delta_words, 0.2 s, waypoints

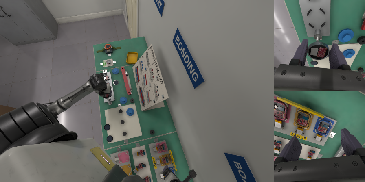R 200 728 -229, 16 98 9, 71 -5 -70, 94. L -221 725 267, 1 100 -2, 100 -1 -4, 51. Base. Head 41 69. Camera 845, 0 93 36, 100 0 0

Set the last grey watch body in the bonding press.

R right 0 L left 13 down 31 away 38 ccw 13 tipleft 1 close 4 B500500500
